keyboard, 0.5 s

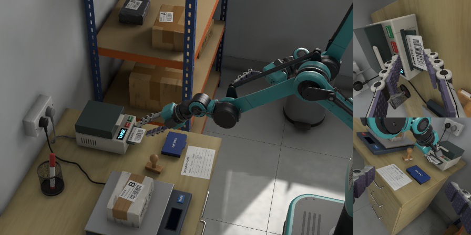R 276 1311 1509, -83 29 -47, -50 -4 86, 116. L -84 1429 1445, -74 64 19, 62 77 -16, 40. Camera 1516, 1 69 72, 100 -2 0

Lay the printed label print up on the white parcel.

L> d1 f18 s3
